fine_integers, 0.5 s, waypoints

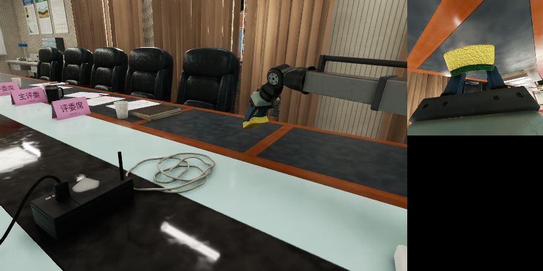R 902 443 109, 60 14 -79, -23 97 0, 43. Camera -5 790 359, 93 -15 -33, -15 -99 1
90223,44305,10936,-2841,24646,1028,4334

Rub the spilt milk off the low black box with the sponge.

81535,52771,12710,-4224,24587,1512,4217
